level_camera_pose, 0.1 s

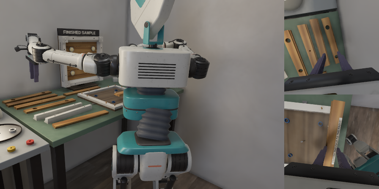R -51 373 1287, 1 100 0, 75 -1 -66, 41. L -682 341 1297, -12 99 12, -72 -17 67, 49. Base. Camera 476, 2 30 95, 100 -6 0
R487593572501600500575499434041 L330585574488599512428483567049 B500500500

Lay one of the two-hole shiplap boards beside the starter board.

R480599571500600500579500438032 L321594572484598512420480557049
